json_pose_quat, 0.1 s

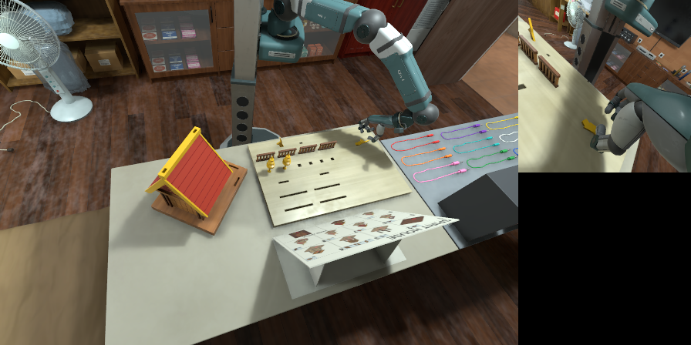R 444 -359 861, -19 -12 -98, -55 83 0, 15, tips 17 26 106, 17 68 108, 6 43 74. Base. Camera -46 -1061 1588, 5 55 -84, 100 4 8
{"arm": {"position": [0.444, -0.359, 0.861], "rotation": [0.107, 0.287, -0.951, 0.030], "gripper": 0.015, "thumb": [0.017, 0.026, 0.106], "index": [0.017, 0.068, 0.108], "middle": [0.006, 0.043, 0.074]}, "base": [0.000, 0.000, 0.000]}

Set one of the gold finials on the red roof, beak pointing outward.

{"arm": {"position": [0.453, -0.363, 0.858], "rotation": [0.104, 0.287, -0.952, 0.033], "middle": [0.007, 0.043, 0.074]}}
